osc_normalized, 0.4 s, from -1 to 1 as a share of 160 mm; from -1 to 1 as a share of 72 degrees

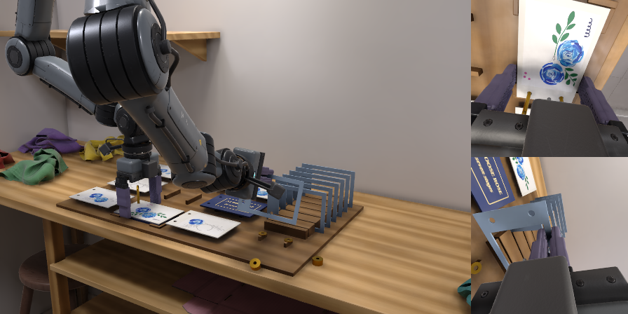R 351 -156 133, 82 49 -30, 29 11 95, 8. L 151 75 27, 1 0 -100, -89 -45 -1, 94. Base. Camera -214 -990 452, 49 83 -27, 86 -51 0

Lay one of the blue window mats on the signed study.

[-0.155, 0.148, 0.018, -0.065, 0.192, 0.040, 0.99, -0.002, 0.000, 0.030, 0.000, 0.000, 0.000, -1.00, 0.000, 0.000, 0.000]
